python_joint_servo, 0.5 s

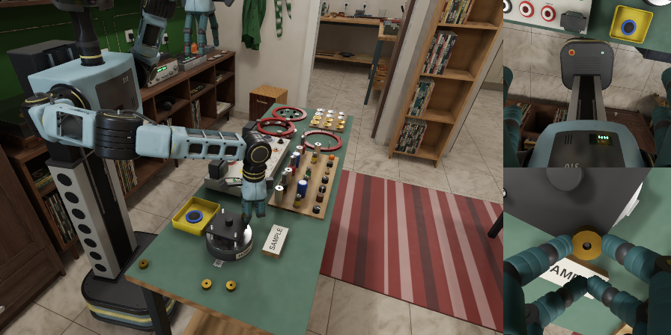R joints 98 25 -114 59 -73 77 100, 601 -202 103, 0 0 -100, -35 94 0, 17, tips 19 -17 130, 19 17 131, -19 6 126, -19 -5 126. L joints 154 -6 -128 47 -18 111 -46, 412 0 510, 0 0 -100, 0 -100 0, 112, tips 19 66 131, 19 -66 131, -19 -66 131, -19 66 131. Torso joints 675. Base. Camera 703 -811 680, -14 82 -56, 98 19 3
right.servo_j([1.709, 0.433, -1.984, 1.026, -1.276, 1.339, 1.745])
right.gripper.move(0.017)
right.move_thumb(0.019, -0.017, 0.130)
right.move_index(0.019, 0.017, 0.131)
right.move_middle(-0.019, 0.006, 0.126)
right.move_ring(-0.019, -0.005, 0.126)
left.servo_j([2.686, -0.106, -2.225, 0.821, -0.321, 1.936, -0.804])
left.gripper.move(0.112)
left.move_thumb(0.019, 0.066, 0.131)
left.move_index(0.019, -0.066, 0.131)
left.move_middle(-0.019, -0.066, 0.131)
left.move_ring(-0.019, 0.066, 0.131)
torso.move(0.675)
base.move(0.000, 0.000, 0.000)

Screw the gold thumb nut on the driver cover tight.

right.servo_j([1.713, 0.445, -1.996, 1.015, -1.262, 1.337, 2.213])
right.gripper.move(0.027)
right.move_thumb(0.019, -0.022, 0.130)
right.move_index(0.019, 0.022, 0.131)
right.move_middle(-0.019, 0.011, 0.127)
right.move_ring(-0.019, -0.010, 0.127)
